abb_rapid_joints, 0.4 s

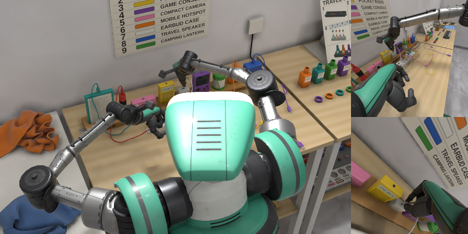R joints 109 26 -114 57 72 -53 42, 747 -239 99, 4 -23 -97, 100 -5 5, 0, tips 16 38 125, 17 55 126, 6 45 63, -10 43 56, -22 42 51. L joints 88 46 -75 114 95 -51 35, 440 -34 171, -36 -43 -83, -77 64 0, 11, tips 17 -28 107, 18 -65 108, 7 -43 74, -10 -40 66, -22 -39 60. Torso joints 199. Base. Camera -658 431 1324, 67 -31 -67, -41 -91 1
T_ROB_R: MoveAbsJ [109.5,26.2,-113.9,56.8,71.5,-52.6,41.5], vmax, fine, tool0;
T_ROB_R: g_MoveTo 0.0;
T_ROB_R: Set_thumb [15.8,38.3,124.5];
T_ROB_R: Set_index [16.9,55.0,126.2];
T_ROB_R: Set_middle [6.2,45.0,62.6];
T_ROB_R: Set_ring [-9.9,43.1,55.9];
T_ROB_R: Set_little [-21.9,41.8,50.7];
T_ROB_L: MoveAbsJ [88.0,46.3,-74.6,114.1,94.9,-51.3,35.1], vmax, fine, tool0;
T_ROB_L: g_MoveTo 10.6;
T_ROB_L: Set_thumb [17.4,-28.5,106.8];
T_ROB_L: Set_index [17.6,-65.1,107.9];
T_ROB_L: Set_middle [6.7,-43.1,73.8];
T_ROB_L: Set_ring [-10.2,-40.0,65.7];
T_ROB_L: Set_little [-21.7,-38.8,59.6];
Set_torso [199.0];
Set_base [0.0,0.0,0.0];

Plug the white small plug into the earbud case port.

T_ROB_R: MoveAbsJ [108.7,25.8,-113.9,56.0,71.2,-52.1,41.7], vmax, fine, tool0;
T_ROB_R: Set_thumb [20.6,62.0,115.0];
T_ROB_R: Set_index [20.4,30.9,115.1];
T_ROB_R: Set_middle [6.2,45.1,63.2];
T_ROB_R: Set_ring [-10.1,42.5,55.7];
T_ROB_R: Set_little [-21.4,41.4,51.0];
T_ROB_L: MoveAbsJ [88.0,46.2,-74.6,114.0,94.9,-51.3,35.0], vmax, fine, tool0;
T_ROB_L: g_MoveTo 10.8;
T_ROB_L: Set_thumb [17.4,-28.6,106.8];
T_ROB_L: Set_index [17.8,-64.6,107.1];
T_ROB_L: Set_middle [6.7,-43.3,73.5];
T_ROB_L: Set_ring [-10.2,-40.0,65.4];
T_ROB_L: Set_little [-21.5,-38.8,59.6];
Set_base [0.1,0.2,0.0];
